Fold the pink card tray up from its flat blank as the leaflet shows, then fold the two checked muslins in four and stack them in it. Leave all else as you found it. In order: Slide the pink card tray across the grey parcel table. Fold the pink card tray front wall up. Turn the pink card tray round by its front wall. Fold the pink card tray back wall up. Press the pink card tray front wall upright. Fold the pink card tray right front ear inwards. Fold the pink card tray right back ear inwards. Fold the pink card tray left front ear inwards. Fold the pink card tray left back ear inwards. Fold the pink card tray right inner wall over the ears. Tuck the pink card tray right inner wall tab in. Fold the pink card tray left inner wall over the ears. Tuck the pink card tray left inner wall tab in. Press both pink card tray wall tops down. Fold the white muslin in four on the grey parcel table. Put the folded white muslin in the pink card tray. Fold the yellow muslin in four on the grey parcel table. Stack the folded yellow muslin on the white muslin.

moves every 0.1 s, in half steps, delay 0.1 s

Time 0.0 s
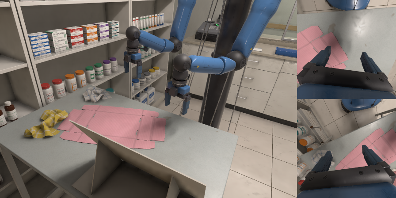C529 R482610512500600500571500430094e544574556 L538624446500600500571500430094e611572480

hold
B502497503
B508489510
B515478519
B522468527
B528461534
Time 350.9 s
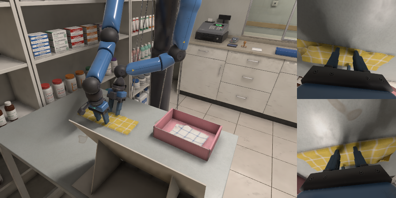C529 R448652454511597521412500548042e451557512 L458652472483594471587500452043e542574509

R500504500 L498504499
R499506502 L498504499
R500506503500500500490 L500504497500500500490
R502506501500500500490 L501504498500500500490
R502506501500500500490 L500504500500500500490
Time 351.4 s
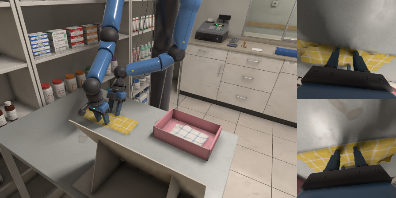C529 R448653454511597521412500548038e451556511 L458652472483594470588500452035e542574509

R500506503502500501496
R500506503503500500494 L498504499500500500494
R500506503501500498500 L498506499
hold
L500504500
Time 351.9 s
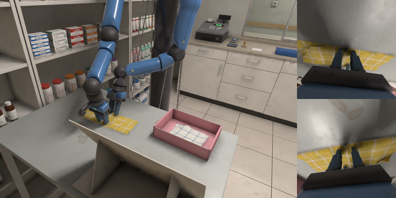C529 R448653454511597521412500548027e451556511 L458652472483594470588500452027e541574509

R499506502502500501492 L500504500500500500492
hold
L500506500
hold
R497506503500500500493 L500506500501500498493
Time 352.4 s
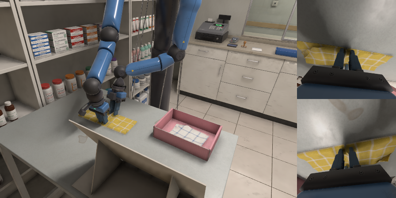C529 R448653454511597521412499548013e451556510 L458652472483594470588500452014e541574509

hold
R500504503501500498494 L501506498500500500494
R500506503501500498494 L501506498502500501494
hold
R499506502500500500495
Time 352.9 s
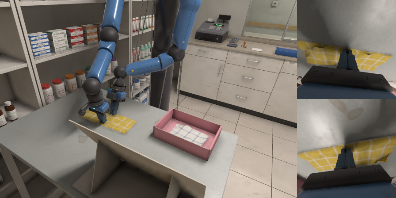C529 R448653454511597521412500548002e451556511 L458652472483594470588501452006e541574509

hold
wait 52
R499504502
L501504498
R499502502
R500496503 L500498500
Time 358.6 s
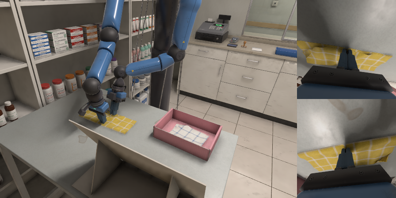C529 R448653455511597521412500548002e451557511 L458652471483594470588501452005e542574509

R502490501 L502490501500502500500
R500482500497502500500 L500480500500502503500
R500474503496502499500 L500474500
R500472503494500498500 L502474501503500503500
R502472501 L502474501
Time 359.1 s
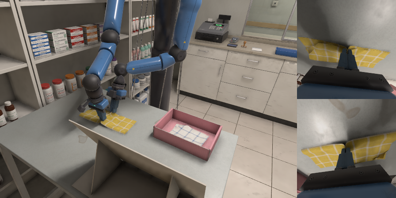C529 R448647455512598518412502548002e452562518 L458647471481594472587503451005e544575510

R503472503497502497500 L502472501500500503500
R502470504496502499500 L500470500500502503500
R502468504496500499500 L502468501500502503500
R503466505497500500500 L503466505
R502464507496502502500 L502464507499500502500
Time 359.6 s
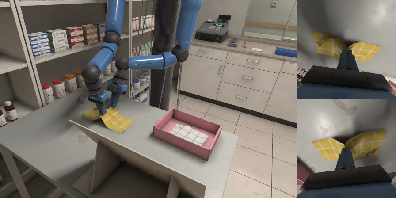C529 R449638456513598514413505549002e453565525 L458638472479594472587505450005e547575511

R502464507494502501500 L501464506497500503500
R502464507 L503466505499500504500
R503464505497500500500 L503466505500502503500
R503466505496502502500 L503466505499502502500
R504466508496502502500 L504466508
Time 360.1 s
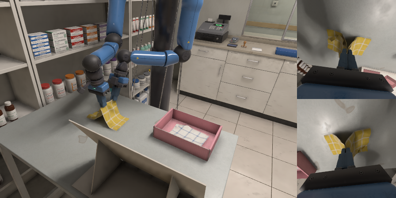C529 R449628458512599509414506550002e454568531 L459628474476593471586507449005e550575511

R507466514496502502500 L507468514497502503500
R509470520496502502500 L510470519
R509470520496502502500 L512472520
R510470519496502502500 L510470519499502502500
R510470519496502502500 L512472517497502503500
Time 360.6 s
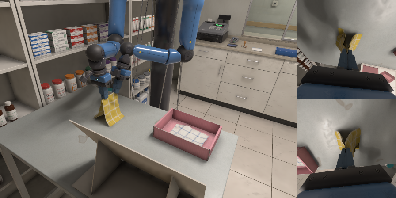C529 R452619462511599504414507551002e455571538 L462620478474592470585508448005e555575512

R510470519497502500500 L512472517
R510470519497502500500 L510470519496502502500
R510472519496502502500 L510472519
R507476516 L508478515
R505484512499502502500 L505484509499500502500
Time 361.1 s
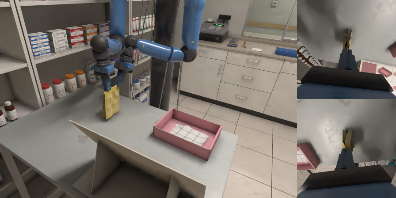C529 R454611468509600501415507553002e456572544 L465612483472590468584508447005e559575513

R503492505 L501492506
hold
hold
hold
hold
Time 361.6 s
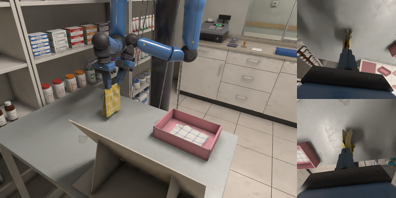C529 R455610468509600501416507553002e457573545 L465611484471590468584508447005e559575513

hold
hold
hold
hold
hold
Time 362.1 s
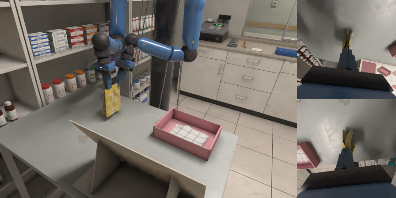C529 R455610468509600500416507553002e457573545 L465611484471590468584508447005e559575513

hold
hold
hold
hold
hold
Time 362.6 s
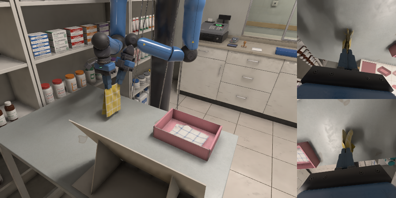C529 R455610468509600500416507553002e457573545 L465611484471590468584508447005e559575513

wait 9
B500502500
B499507500
B498515500
B497523500
B496530500
L510498498502500501500 B496536500
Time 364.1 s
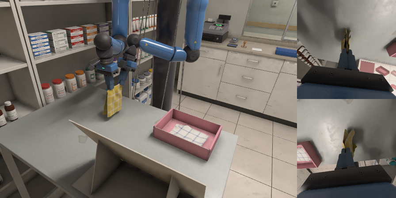C529 R461611466509600500416508553002e466573541 L471611481472590468584507447005e568575509

B495541500
B494545500
L500500500 B494548500
L500500500 B494551500
B494552500
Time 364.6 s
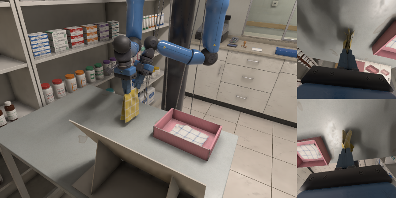C529 R484610456509600500416507553002e489573531 L495611471471590468584508447005e592575499

B494551500
B494550500
B494547500
B494544500
B495539500
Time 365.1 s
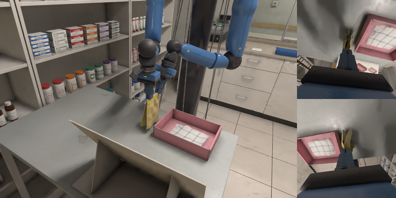C529 R511610444509600501416507553002e515573520 L521611460471590468584508447005e618575488

B496533500
B497527500
B498520500
B498513500
hold
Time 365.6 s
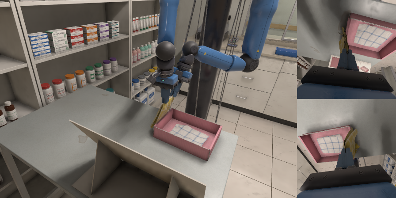C529 R526610438509600501416507553002e528573515 L536611453471590468584508447005e630575483

R495498503498500499500
hold
hold
R501500498
hold
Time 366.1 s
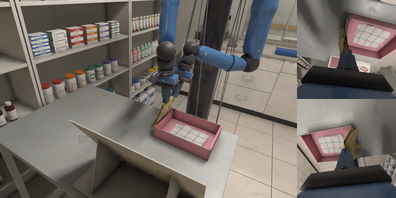C529 R525610439509600500416508553002e528573515 L535611454471590468584508447005e630575483

R504500498
hold
hold
hold
R505502497 L504502498
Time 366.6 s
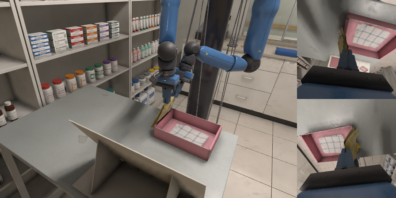C529 R526610438509600500416508553002e528573515 L536611454471590468584508447005e631575483

R512506492 L514506493
R521510487 L520508488501500498500
R527512483503500500500 L526510485
R527514483 L527512483
R526514485501500498500 L526514485500500497500
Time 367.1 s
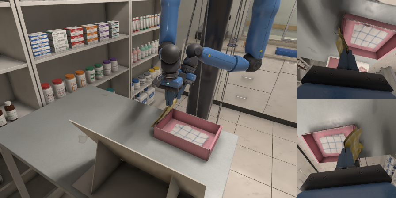C529 R531613435509600502416507553002e529572512 L542614451472591469584508447005e635574484

R526516485501500498500 L524516486
R524520484503500500500 L524518486503500497500
R524524484503500500500 L526522485503500497500
R526524485504500498500 L527522483501500496500
R527524483 L528522485501500496500
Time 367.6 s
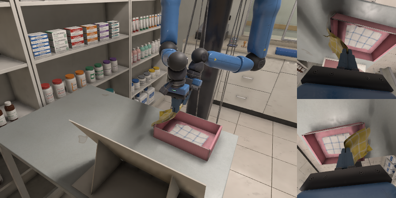C529 R538619430510599505416506553002e531570507 L549620446475592470584506447005e640573487

R526524485503500500500 L526524485503500497500
R524524486504500498500 L524524486
R523526485 L526526485501500498500
R523528485503500500500 L526526485501500496500
R523528485503500500500 L523526485
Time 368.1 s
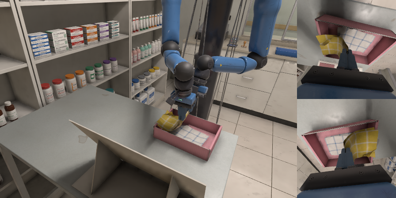C529 R545626427511599508416505553002e533568501 L555626443477593472584505447005e642573490

R523528485503500500500 L524528484501500498500
R523526485503500500500 L524526484501500498500
R520522488 L519522490
R514514493501500498500 L514514493
R505506497 L508506496
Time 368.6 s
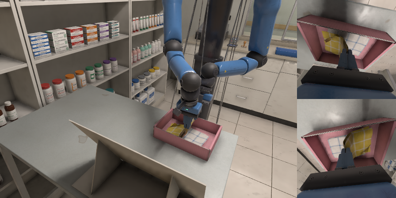C529 R551633423511599511415503553002e535565495 L561633439479594473585504447005e644572493

hold
hold
hold
R504506498 L504506498501500498500
R511512496 L509512495
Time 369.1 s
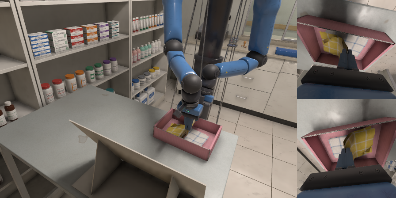C529 R551634422511599511415504553002e535565494 L562634438479594473585503447005e644572494

R516518493502500501500 L515516494500500497500
R519522493 L521522494
R522522492 L522526492
R522524492 L522524492501500498500
R520522491500500503500 L519522493500500497500
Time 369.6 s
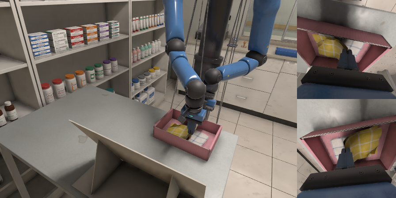C529 R556640421511599512415503553002e538562490 L567640436480594473585502447005e644571496

R519520493 L519522493500500497500
R518520491 L519520493501500496500
R516518493502500501500 L518518494
R515516492 L514518493
R514516493 L512516495
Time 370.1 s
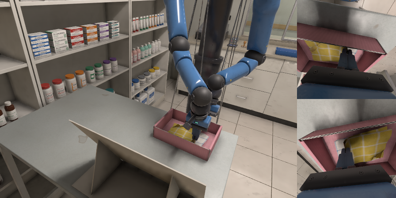C529 R562646418509599513415500553002e541557482 L572646434483595474585500447005e643571498

R508512496 L509512495
R505508497 L505508497
L503504500
hold
hold
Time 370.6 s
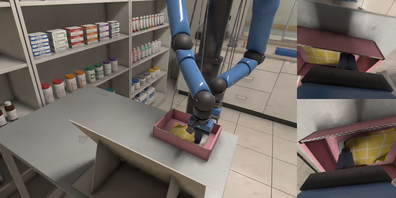C529 R563648417509599513415500553002e542555480 L574648434483595474585500447005e643571498

hold
R500500500500500500516 L500500500501500498513
hold
hold
L500498500
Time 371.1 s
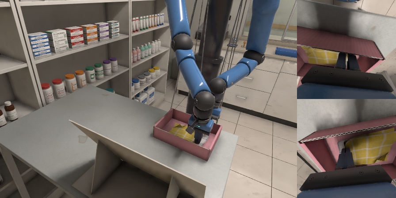C529 R563648417509599513415500553016e542555480 L574648434484595474585500447018e643571498

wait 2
L500500500
hold
L501500498
R503500500
R505498497 L505498497
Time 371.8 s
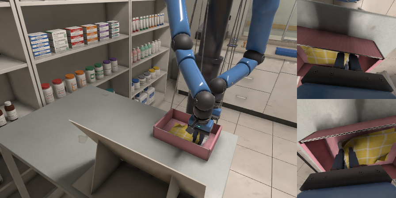C529 R563648417509599513415500553018e542554479 L574648433484595474585500447018e643571498

R509496495 L509496495
R511492493 L511494493
R511490493 L509490492
R508484494 L506484492
R505476494 L504476495
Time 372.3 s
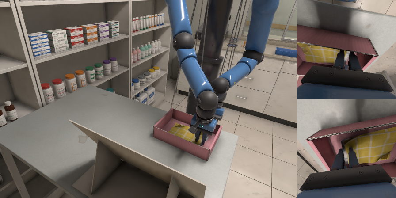C529 R566646416509599513415501553018e544553478 L576646431484595474585500447018e642571500

R500470497 L501470498
R500464500 L500464500
R497468503 L502466501
R496476505499500502500 L503472503499500502500
R492478506499502502497 L505472504497500503504
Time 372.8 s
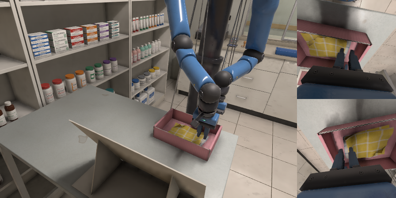C529 R565637416508599512415500553018e543557483 L577636431483595473585500447018e644570502

R491472508497500503500 L508464506499500504500
R488470511497500503500 L509460508499500504507
R487470513497500503500 L512458507498502506500
R480478515496500502495 L519460505496504505506
R474492522496500502500 L530462504496506502500
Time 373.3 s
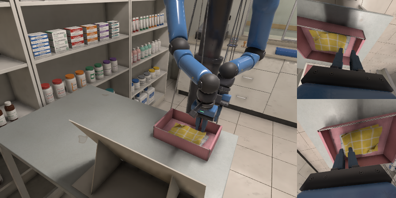C529 R561630419506599509416501554010e540562490 L581625433478593472583503445031e647568508

R470500524497500503500 L539464504494508501507
R468500523497500503500 L540464502493508502500
R468500523496500502496 L540464502493508502506
R470500524496500502500 L540464502493510502500
R474500522497500503495 L536468504494508501503
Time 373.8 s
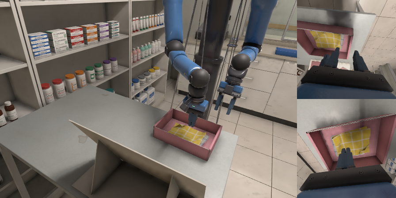C529 R553630425504600505416501554002e536568500 L591616434474591469579501438044e646563522

R477500518497500503500 L527476502496506499500
R487500510 L518486500497504500500
L508494499
hold
R500500500
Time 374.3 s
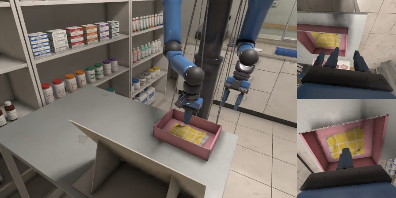C529 R550630427503600504416500554000e535569504 L596612434473591467577500436047e642561527

hold
R499502502500504500500
R497506503500512500500
R496510505499520502500
R495514506499528502500
